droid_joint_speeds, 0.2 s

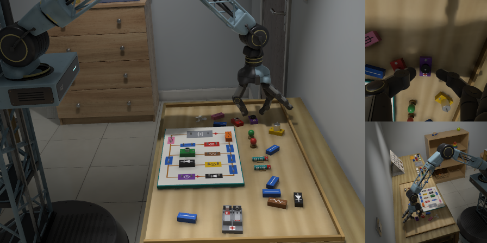R joints 8 53 16 84 -18 44 13, 832 34 60, 1 0 -100, 100 4 1, 39, tips 0 -32 176, 30 125 157, 0 30 178, -30 125 157. Torso joints 488. Base. Camera 578 -1379 708, -1 90 -43, 100 -2 -6

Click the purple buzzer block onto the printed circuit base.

[-0.01, 0.11, -0.01, -0.06, 0.00, -0.01, -0.01, 0.79, 0.000, 0.023, 0.001, 0.000, 0.000, 0.000, 0.000, -0.024, -0.001, 0.000, 0.000, 0.000, 0.000, 0.000, 0.000, 0.00]
